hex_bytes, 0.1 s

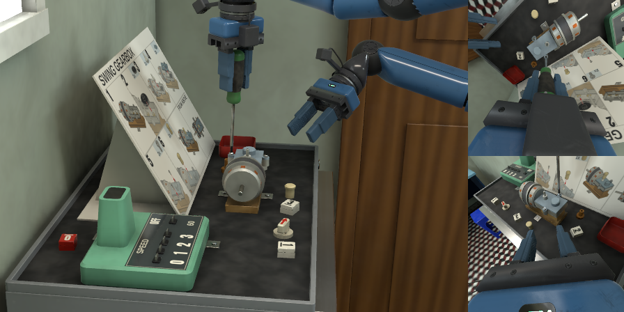R 148 496 1479, -64 54 -55, -65 0 76, 42. L 7 384 1419, -2 100 1, -77 -1 -64, 30. Base. Camera 596, 1 35 94, 100 -2 0

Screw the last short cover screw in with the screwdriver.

8008008008008008008D07F87FE80E8077F3A40FFF800800800
